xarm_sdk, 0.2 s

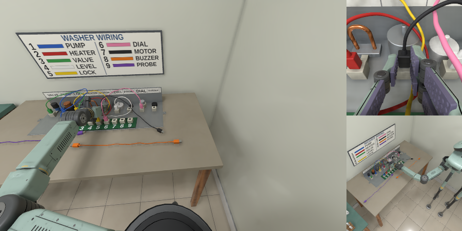R 895 380 58, 89 0 -46, 0 -100 -1, 17. Base. Head -5 42. Camera 236 -8 553, 74 -6 -67, -9 -100 0
arm.set_servo_cartesian([895.2, 379.8, 57.7, -178.8, -62.3, -1.3])
arm.set_gripper_position(120)
base.move(0.0, 0.0, 0.0)
head.move(-5.0, 41.9)

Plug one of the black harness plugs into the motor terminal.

arm.set_servo_cartesian([895.3, 380.9, 40.1, -179.2, -60.1, -0.8])
arm.set_gripper_position(1)
base.move(0.0, 0.2, 0.0)
head.move(-5.1, 41.9)
